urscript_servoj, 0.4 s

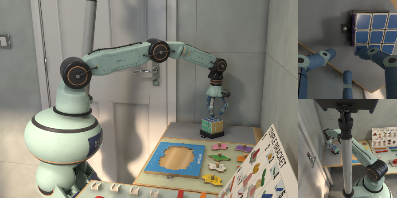R joints -36 65 39 -5 69 -156, 536 411 823, -1 0 -100, -97 -23 1, 46, tips 0 -31 146, 27 15 146, -26 16 147. Torso joints 245. Base. Camera 577 -1148 1277, -24 94 -24, 97 24 -2
servoj([-0.6264, 1.1333, 0.6792, -0.0901, 1.2079, -2.7246])
rq_move(173)
set_thumb([0.000, -0.031, 0.146])
set_index([0.027, 0.015, 0.146])
set_middle([-0.026, 0.016, 0.147])
set_torso([0.245])
set_base([0.000, 0.000, 0.0000])

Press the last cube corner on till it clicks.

servoj([-0.6232, 1.1799, 0.6376, -0.0888, 1.2017, -2.7280])
set_thumb([0.000, -0.032, 0.146])
set_middle([-0.026, 0.015, 0.147])
